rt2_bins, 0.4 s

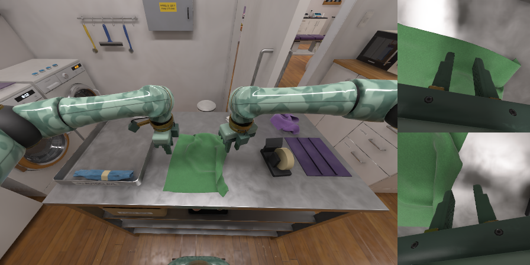R 476 -126 82, 7 -1 -100, 29 -96 3, 29. L 478 111 83, 6 0 -100, 100 0 6, 29. Base. Head 0 45. Camera 163 0 477, 71 0 -71, 0 -100 0

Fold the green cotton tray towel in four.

0 151 127 128 126 129 184 187 151 125 127 128 127 128 192 128 128 128 128 128
